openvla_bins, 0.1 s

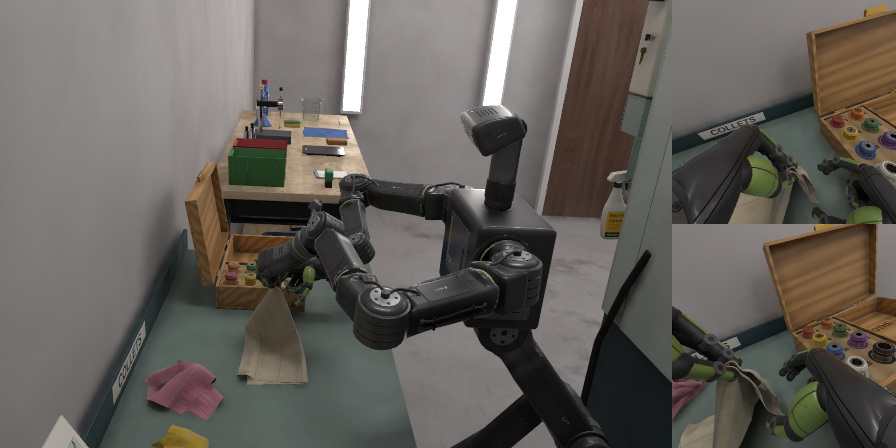R -127 182 1496, -50 79 -35, -79 -26 55, 57, tips 14 11 124, 23 83 125, 6 84 126, -10 40 66, -21 39 60. L -145 133 1422, -9 70 71, 100 5 9, 0, tips 15 -38 125, 26 -48 125, 6 -51 125, -10 -43 56, -22 -42 51. Base. Camera 792, 7 -94 -35

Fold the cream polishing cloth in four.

128 128 128 128 128 128 152 128 128 128 128 128 128 128 128 128 128 128 128 128 128 128 128 128 128 128 128 128 0 128 128 128 128 128 128 128 128 128 128 128 128 128 128 128 128 128 128
